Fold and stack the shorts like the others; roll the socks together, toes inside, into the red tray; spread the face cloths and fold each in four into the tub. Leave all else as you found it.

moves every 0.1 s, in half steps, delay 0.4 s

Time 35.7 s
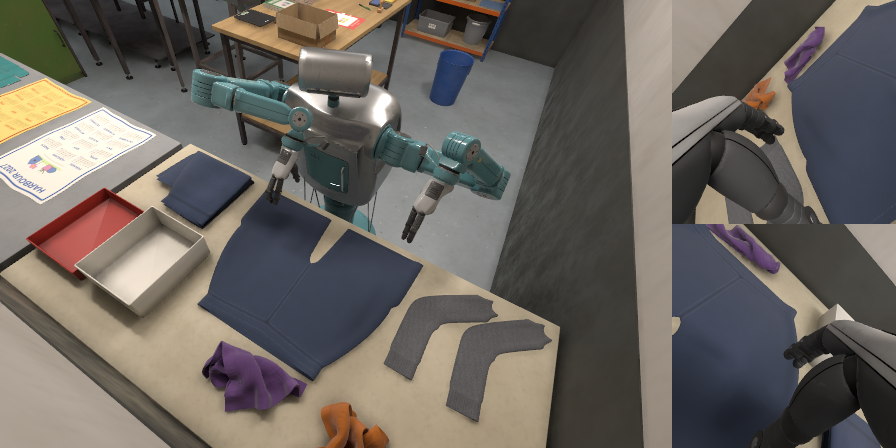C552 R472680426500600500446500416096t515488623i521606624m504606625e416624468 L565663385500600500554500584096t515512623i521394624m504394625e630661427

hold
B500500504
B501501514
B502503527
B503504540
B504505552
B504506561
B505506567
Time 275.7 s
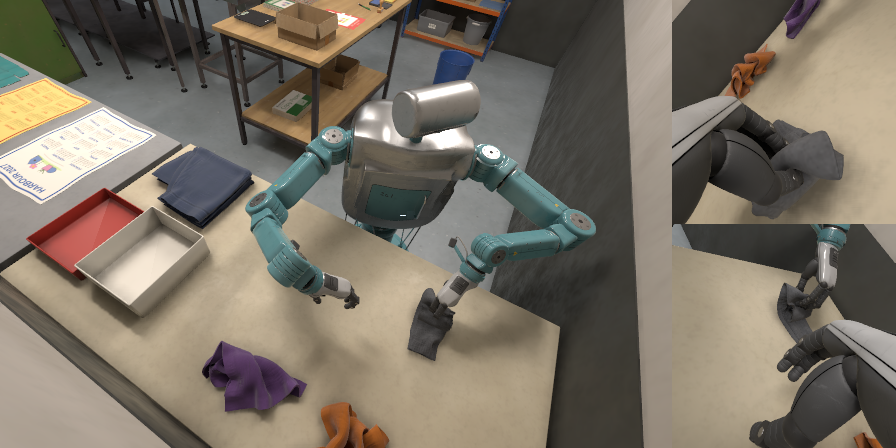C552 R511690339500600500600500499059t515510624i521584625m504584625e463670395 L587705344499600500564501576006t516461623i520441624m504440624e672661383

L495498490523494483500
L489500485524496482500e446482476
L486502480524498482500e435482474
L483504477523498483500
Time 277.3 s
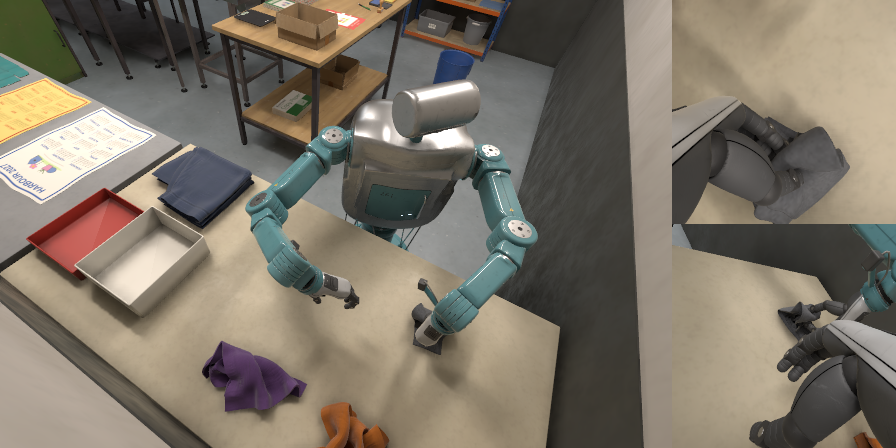C552 R511690339500600500600500499059t515510624i521584625m504584625e463670395 L579706333540571558541430558005t516461623i520441624m504441625e621655369

hold
hold
hold
L500500497499500501500
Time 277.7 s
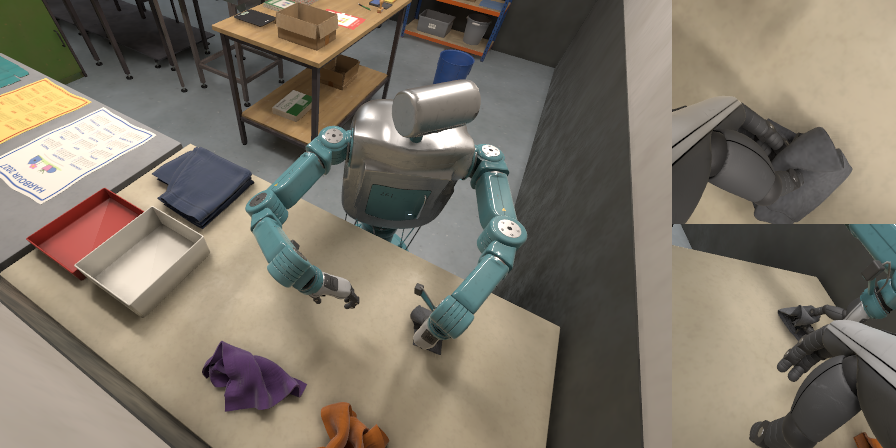C552 R511690339500600500600500499059t515510624i521584625m504584625e463670395 L579707332541569559540428557005t516461623i520441624m504441625e617656370

L498500496497500503500
L497500497496500504500
L496500496493500505500t501489497i500508498m501503499
L496500496493498505500t500500499i501501500m500499500
L496500496492498506500t499507501i501497501m500496501
L496500496492500506500t499507501i501496501
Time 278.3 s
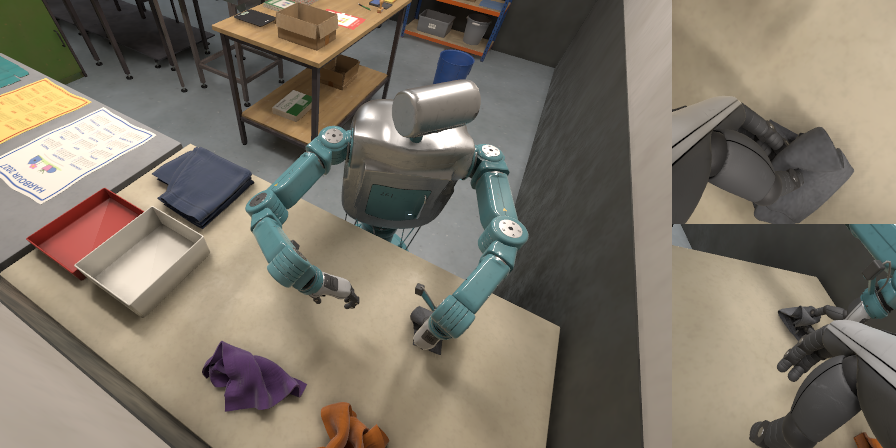C552 R511690339500600500600500499059t515510624i521584625m504584625e463670395 L578707331540571558541429558005t516461623i520441624m504441625e618656370

L497500495492500506500t499510501i500493500m500494500
L496500496492500506500t500506501i500496500m500498500
L498500496492500506500t500506500i500494500m500495500
L498500496490500505500t500502500i500498500m500498500
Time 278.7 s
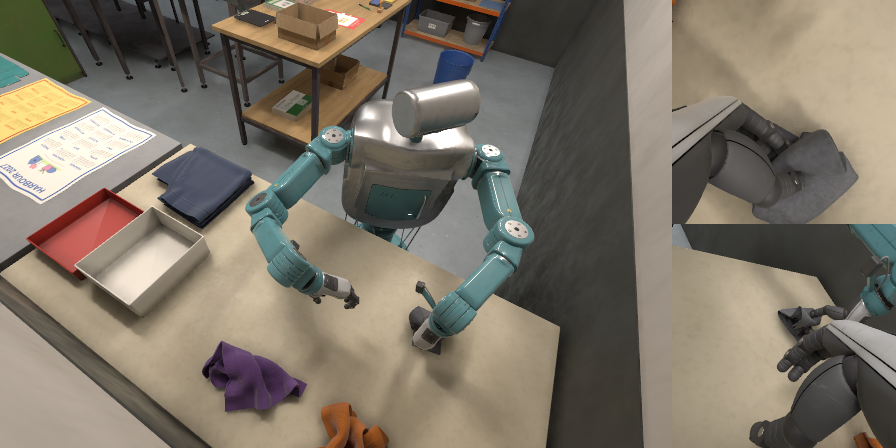C552 R511690339500600500600500499059t515510624i521584625m504584625e463670395 L577707331537576554543435562011t515465624i521440625m504439625e621656369

L497500495489500506500t500505500i500495500m500494500
L496498496488500508500t500501500i500499500m500498500
L497496497486500509500t500506500i500494500m500494500
L500494497485500511500t500502500i500498500m500498500e538492502
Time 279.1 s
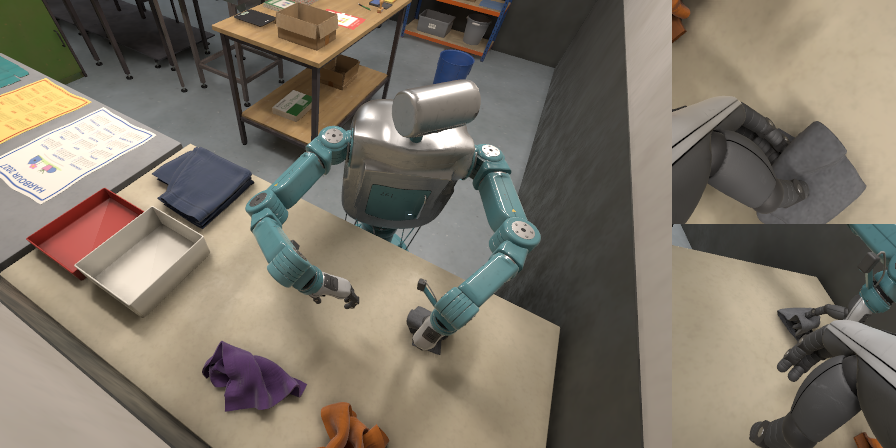C552 R511690339500600500600500499059t515510624i521584625m504584625e463670395 L576707329534580549546440566025t515473624i521433625m504434625e625656369

L498494496484500512500t500507500i500493500m500493500
L497492497484500512500t500502500i500498500m500499500
L497492497484500512500t500507500i500494500m500494500
L499492499484500512500t501502500i500499500m500499500
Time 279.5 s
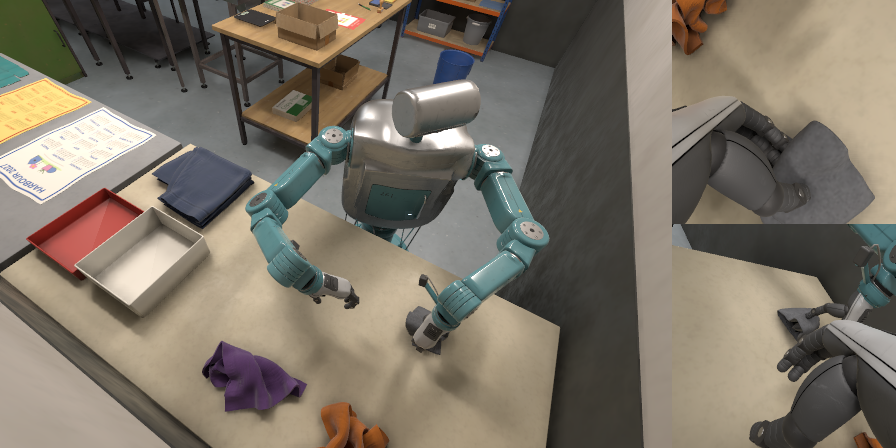C552 R511690339500600500600500499059t515510624i521584625m504584625e463670395 L575707328528587540550451572034t515478624i521428625m504428625e633655369

L499492499484500512500t501507500i500494500m500493500
L500490500484500512500t500501500i500499500m500498500
L501490501482500511500t500507500i500493500m500493500
L503492503484500509500t500502500i500498500m500499500
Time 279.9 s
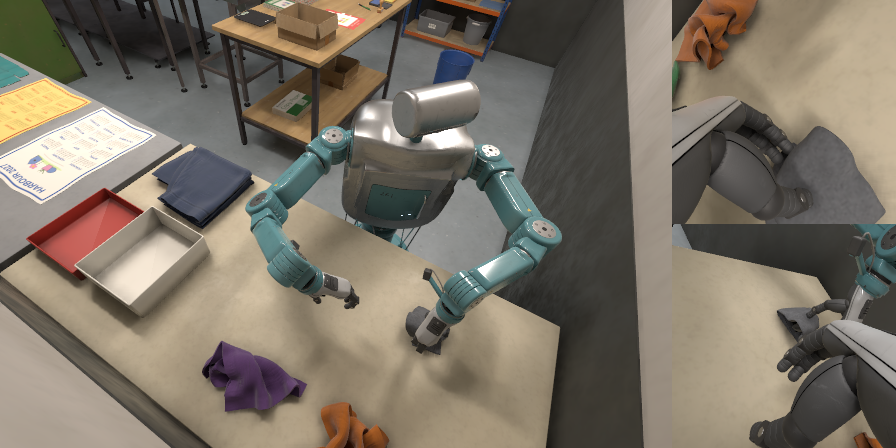C552 R511690339500600500600500499059t515510624i521584625m504584625e463670395 L575706327520594529553465577044t515483624i521423625m504423625e640655370

L504492504485500511500t500507500i500493500m500494500
L506492505485498511500t500502500i500499500m500499500
L508492509486498509500t500507500i500493500m500493500
L509490514486500509500t500502500i500498500m500498500
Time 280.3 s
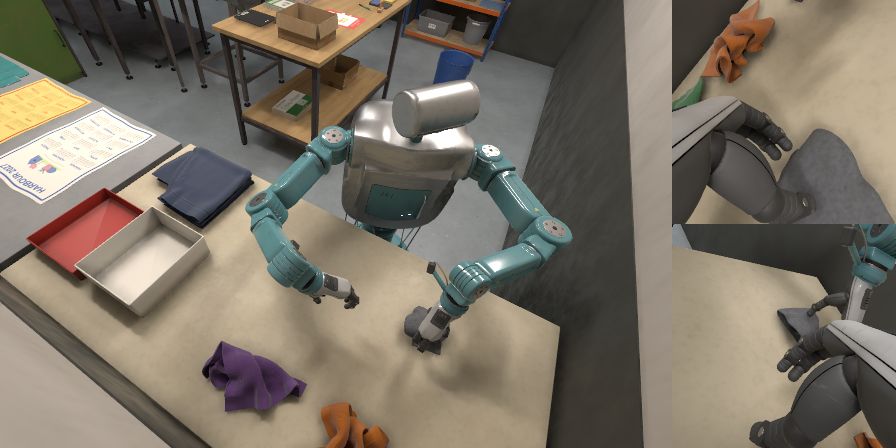C552 R511690339500600500600500499059t515510624i521584625m504584625e463670395 L574704327513598518555478580053t515487625i521419625m504419625e646655371

L514488518486502509500t500507500i500493500m500493500
L515488519485500511500t500502500i500498500m500498500
L515488522485500511500t500507500i500493500m500493500
L517488523486500509500t500503500i500497500m500497500
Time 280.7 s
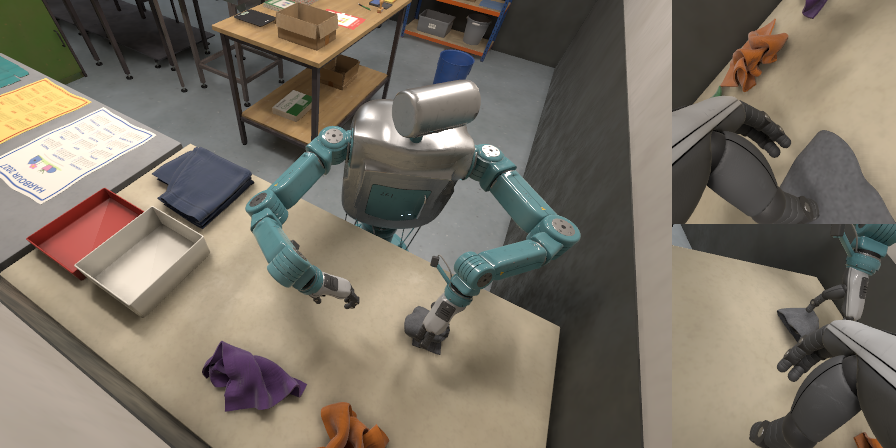C552 R511690339500600500600500499059t515510624i521584625m504584625e463670395 L576702328504600506556493582064t515493625i521413626m504413625e655656374

L517488523488500508500t500508500i500492500m500492500e538498520
L515490519491500508500t500503500i500497500m500497500e534496519
L511492515493500505500t500506500i500494500m500494500
L508496509496500504500
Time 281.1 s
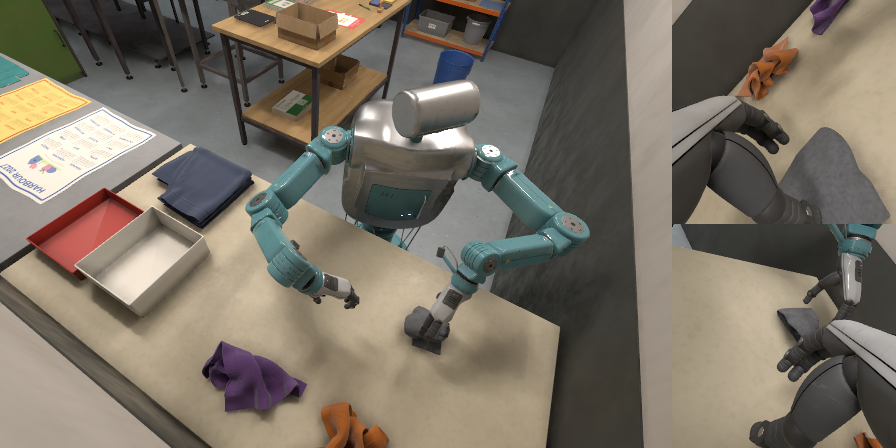C552 R511690339500600500600500499059t515510624i521584625m504584625e463670395 L578700332497600496556505582073t515497625i521409626m504409626e662657377

hold
L500500500500500500500
hold
L500500500
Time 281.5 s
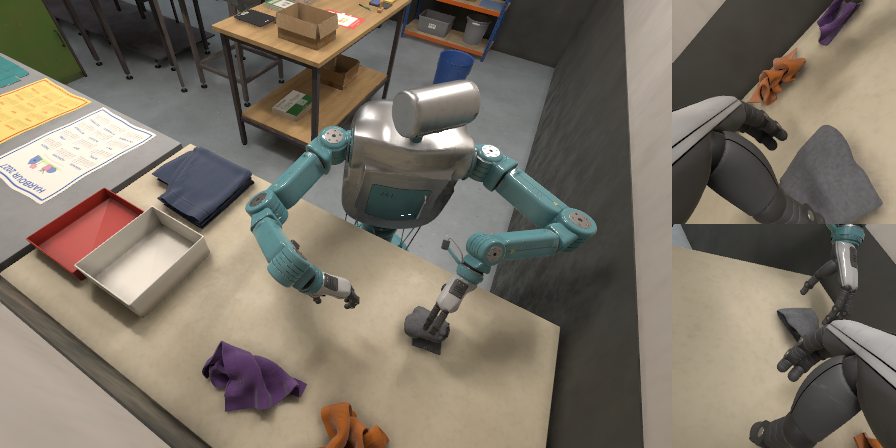C552 R511690339500600500600500499059t515510624i521584625m504584625e463670395 L581698335493599489556513582086t515504625i522402626m504403626e669657381

Ri500501500
Rt500494501i500508499m500503500
Rt499479499i500523495m500516498
Rt499466492i500536487m500527494
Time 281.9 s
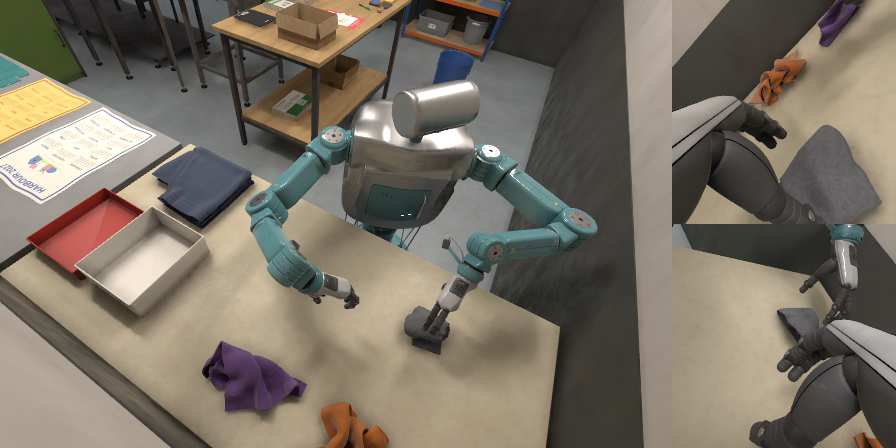C552 R511690339500600500600500499059t515510624i521584625m504584625e463670395 L581698335492599489556514582090t515505625i522400626m504401626e669657381

Rt498464485i500535484m500535488
Rt499473484i500525486m500531486
hold
Rt502494495m501511494
Rt502497497m501504497
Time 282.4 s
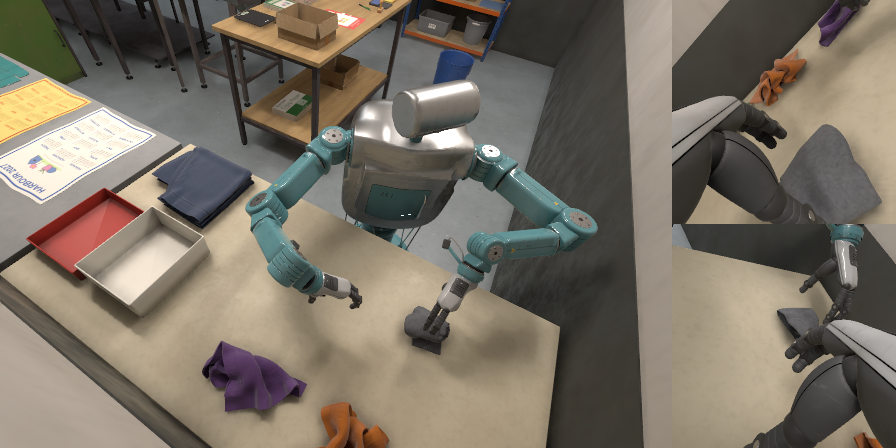C552 R511690339500600500600500499096t514479619i521617615m504609620e463670395 L581698335492599489556514582090t515505625i522400626m504401626e669657381

hold
R504500498500504500500 L503498500
R508500497500508500500t500501500i500500501m500500501 L508494497
R517500493500516500500m500500501 L515490492500498500500
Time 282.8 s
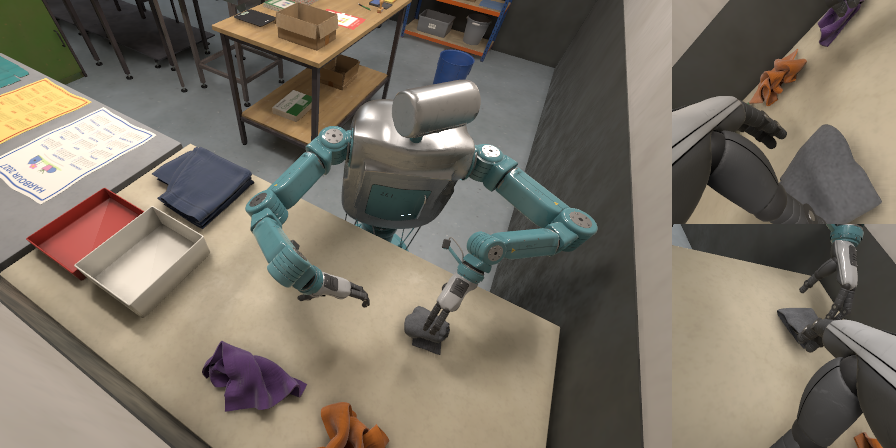C552 R511690339500600500600500499096t514465608i521629607m504629609e463670395 L581698335492599489556514582090t515505625i522400626m504401626e669657381

R523500489500522500500i499500500m499500500 L522488487501496499500
R529500488500528500500t500503502i500497501m500498500 L529484486501494499500
R535500488499532499500t500501502i500498502m500498502 L532482485501494499500
R536500489499534499500t500502501i500497502m500498501 L532480485500494500500
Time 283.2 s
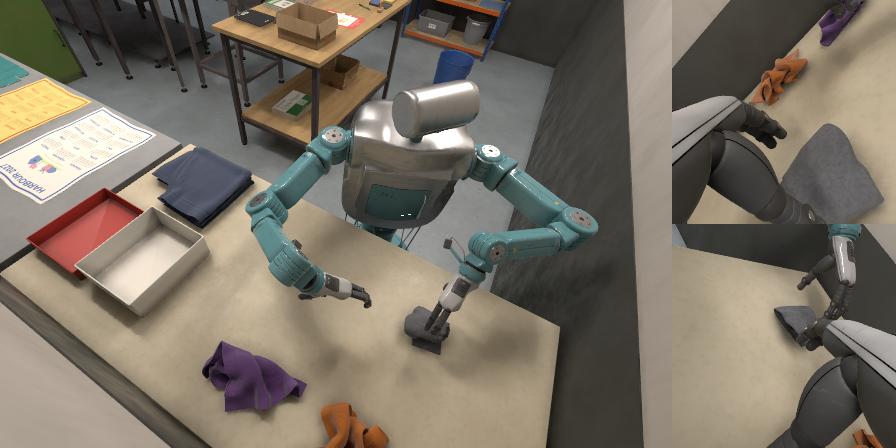C552 R512690338500600500600500495096t515464607i521630607m504630609e463670395 L582697335492599489556514582090t515505625i522400626m504401626e670657382

R536500489500532500500t500506505i500494504m500497502 L530482484501494501500
R538500488500532500500t500501500i500499500m500499500e503496497 L530484484501496499500
R538500488499534499500t500505503i500496502m500498501 L530484484501494499500
R536500489499534499500t500498499i500501500m500499501 L530484484501494499500
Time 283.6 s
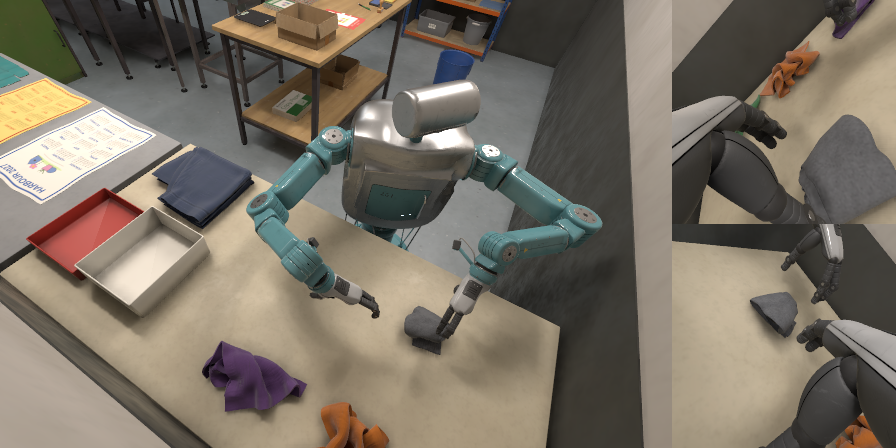C552 R520690335500600500596500471096t515466608i521627609m504628610e464672395 L589693332493599489552513585090t515505625i522400626m504401626e673655384

R538500491500532500500t500501501i500499501 L529484486501494499500
R538500491500532500500t500509506i500493504m500496502 L530486484501494499500
R539502492500534500500t500501501i500499501m500498502 L529488486503494500500
R539500492499534499500t500503502i500498501m500499501 L527488484
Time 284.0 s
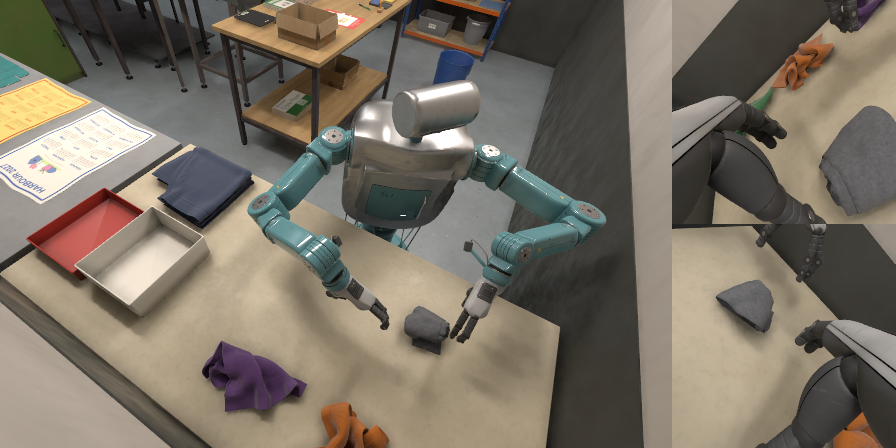C552 R527690333500600500587500451096t515470610i521624611m504626611e464671394 L595690329494599490549512586090t515505625i522400626m504401626e675654386

R539500492499532499500t500495498i500503499m500501501 L527490484501496499500
R539500492500532500500t500499500i500500501 L527492484501494499500e509492508
R539502492500534500500t500508504i500494503m500496501 L525492484501494499500t500499500i500501500m501500500e507492507
R541502493500534500500t500501500i500501499m500499500 L526494483501494499500t500496501i499503501m501501500e506496505
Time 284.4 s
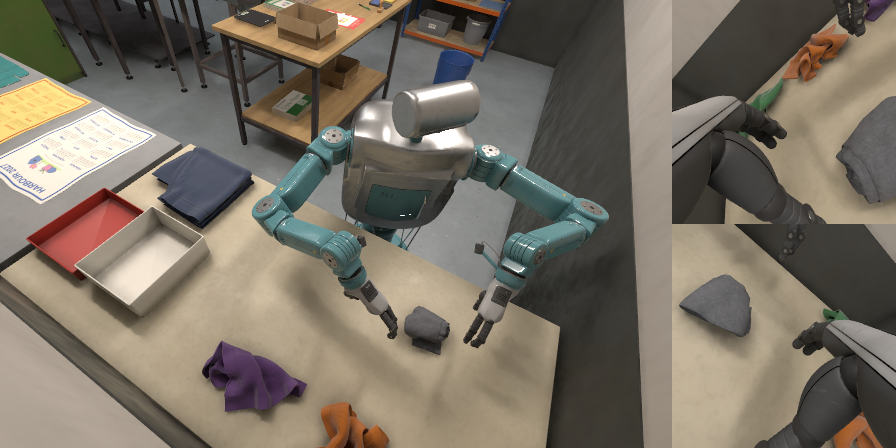C552 R536691331500600500570500429096t515473613i521621613m504624613e469671391 L602687325495600492546510589090t515505625i522400626m504401626e678653388

R539502495500534500500t500505502i500497501m500497501 L526494483501494499500t500499500i500501500m500502500e504498504
R542502495500534500500t500495497i500503499m500501501 L526494483501496499500t500498500i500501500m500501500e503498503
R544504496499532499500t500497499m500501500 L526496483503496500500t500493501i500504501m500502500e503498503
R544508496500532500500t500507504i500494503m500497501 L526496483503496500500t500499500i500502500e502494504
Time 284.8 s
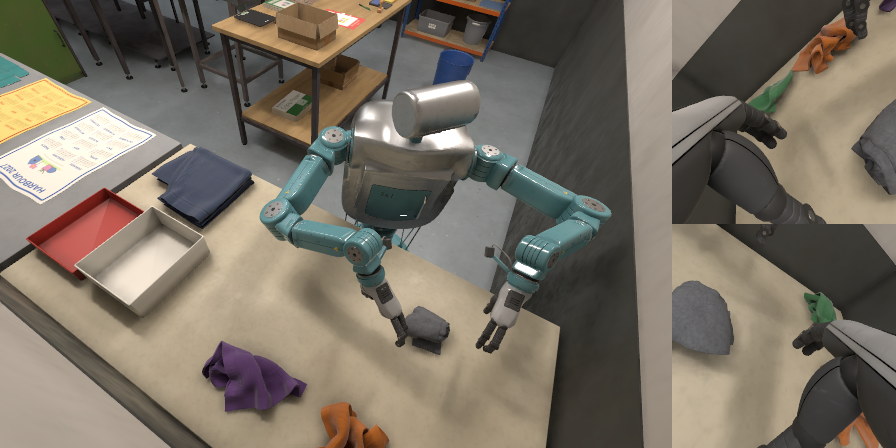C552 R543691330500600500554500416096t515475615i521619615m504622614e474670388 L607685322496600492542509590089t515505625i521401626m504401626e679652388

R542510497500534500500t500500501i500499501m500498502 L525496484501496499500t500498500e502494504
R545508500500534500500i500499501m500499501 L525496484501496499500t500503499i500497499m500502500e500498500
R545512500500532500500t500506503i500495503m500496502 L525500484504494498500t500500499i500501499m500503500
R545512497500532500500t500499499i500501499m500500501 L524498482t500499499i500502499
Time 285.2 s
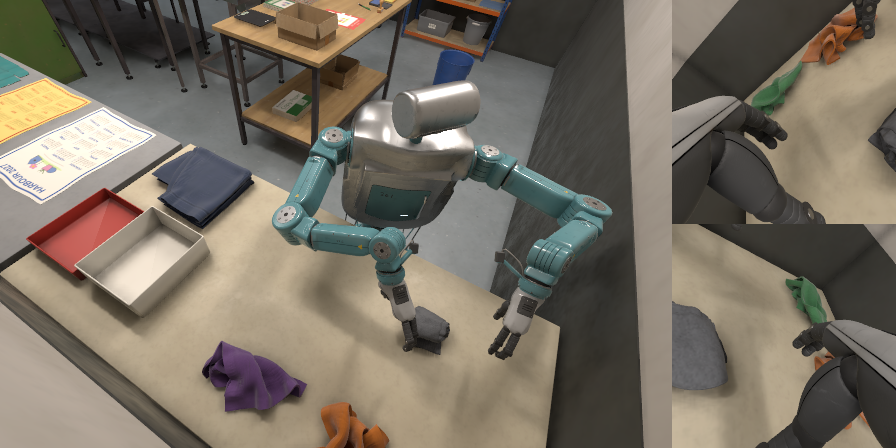C552 R552692328500600500532500405096t515473614i521621614m504623614e483669384 L612684318497600494539507592082t515500625i521404626m504403626e679651389

R547512501499534501500t500506503i500497502m500497502 L523494486503496500500t500497500i500503500m500503500
R547514504499534501500t500496498i500503499m500501501 L523496486503496500500m500501500
R548514503500532500500m500499501 L523498483503496497500t500492501i500505501m500504500
R548516503500532500500e565484499 L522498485503496497500t500499500i500501500m500500499
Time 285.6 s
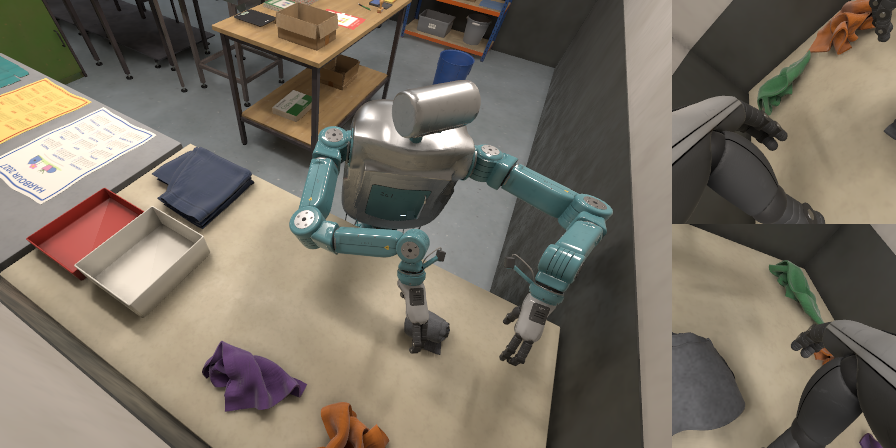C552 R563694328500600500504500400096t515479618i521615617m504619616e498668380 L618683315498600496536504593080t515500625i521406625m504406625e679651389

R547516504500532500500e564474500 L520498486501496499500t500495500i500503500m500502500
R543514503499530499500t500501500e558472504 L519498488503496500500t500502499i500499499m500501500
R537512503499526499500t500501500e553476507 L518500489503496500500t500501500
R527508503500518500500e540480506 L512500492t500494500i500504500m500504500
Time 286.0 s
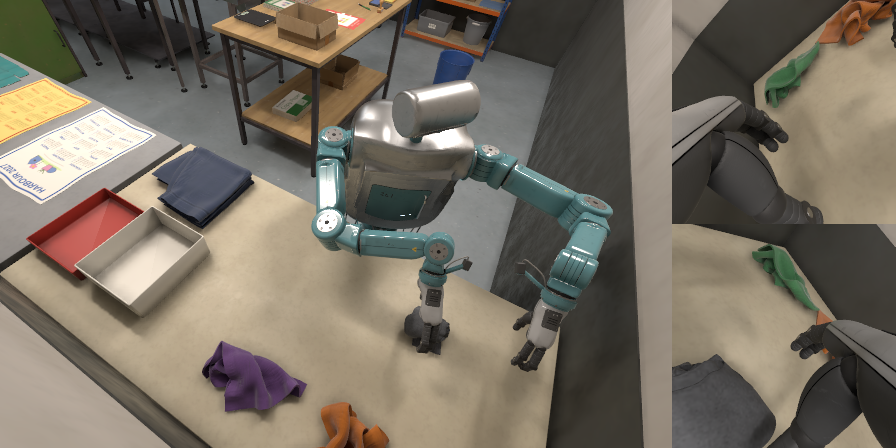C552 R573697329500600500480500402096t515476616i521618616m504619618e512667379 L623683311499600498533502594071t515495625i521409626m504409625e679650389

R517504502500510500500e526486504 L507500495t500498500i500502500m500501500
L503500497t500492500i500506501m500502500
Lt500503500i500499500m500499500
R500500500500500500500 Lt500504500i500499500
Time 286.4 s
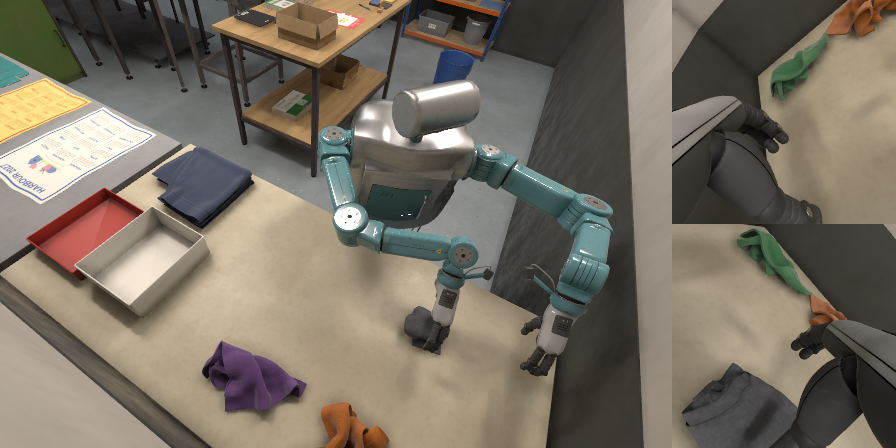C552 R581700329500600500461500408096t515476616i521618616m504619618e524662380 L627683309500600500531500595071t515495625i521409625m504410625e678650388

hold
hold
R500504500
R500510500e499496499
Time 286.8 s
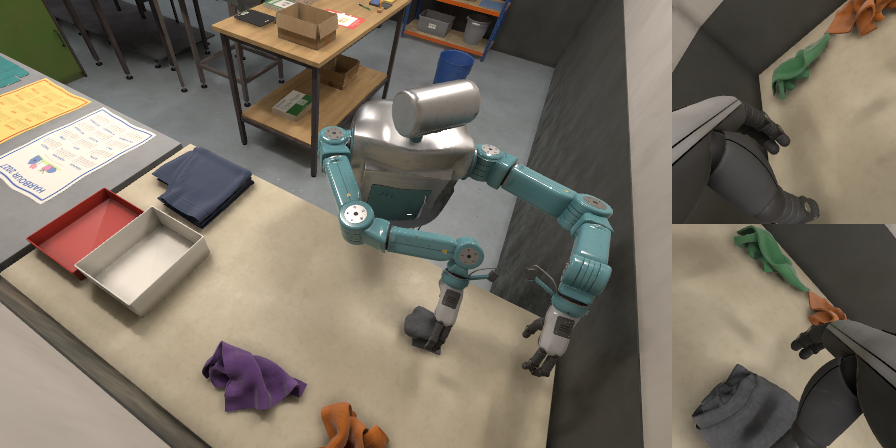C552 R582700329500600500460500408096t515476616i521618616m504619618e525661381 L627682309500600500531500595065t515492625i521412626m504411625e678650388

R500520500e496492499
R500526500e496490499
R500534500e496496499
R500538500e499506499
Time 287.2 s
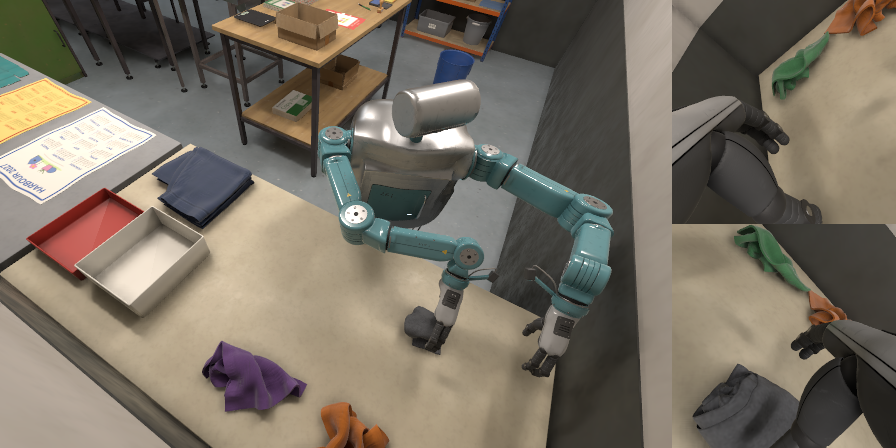C552 R582701329500600500460500408096t515476616i521618616m504619618e525661381 L627683309500600500531500595070t515495625i521411626m504411625e678650388

R500540500
R500538500
R500536500
R500530500
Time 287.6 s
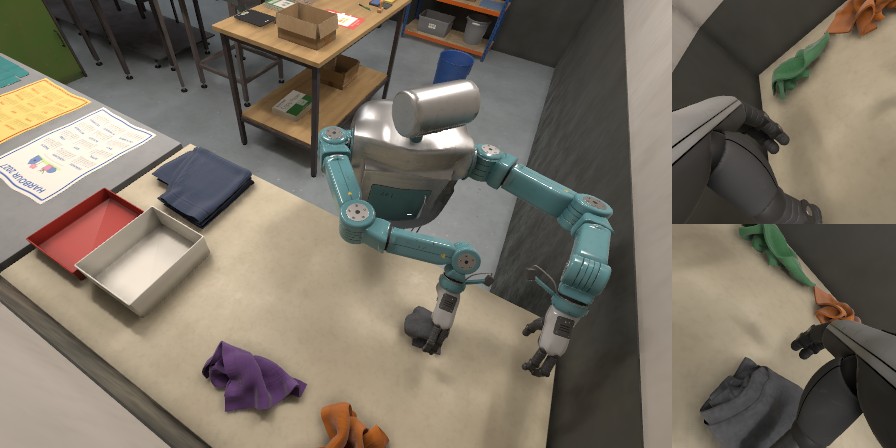C552 R582708329500600500460500408096t515476616i521618616m504619618e524660381 L627683309500600500531500595070t515496625i521411626m504411625e678650388

R500522500
R500514500t500501501i500498501m500497502
Rt500502502i501500500m500499500
R500498500t500504502i500498501m500499500
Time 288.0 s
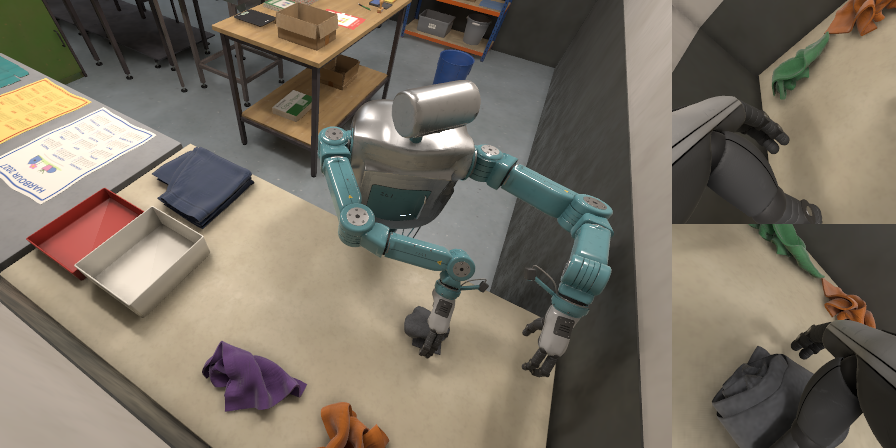C552 R582715329500600500460500408096t515476616i521618616m504619618e524663381 L627682309500600500531500595070t515496625i521411626m504411625e678650388

R500494500t500503502i500497503m500496503
Rt500503502i500494504
R500496500i500496503
R500496500t500504503i500494504m500495503
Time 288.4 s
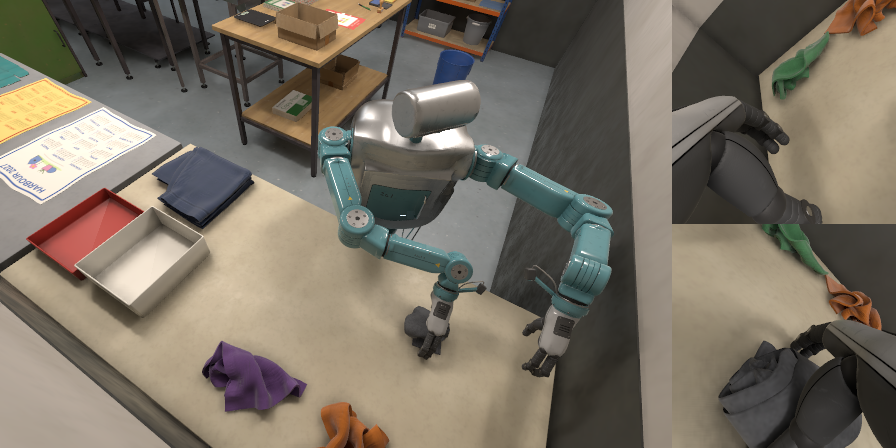C552 R582717329500600500460500408096t515478617i521618617m504617618e524665381 L627683309500600500531500595070t515496625i521411626m504411625e678650388

R500496500t500507504i500495503m500495503
R500496500i500493504m500495503
R500496500t500507503i500493503m500495502
Rt500503501i500497501m500499500
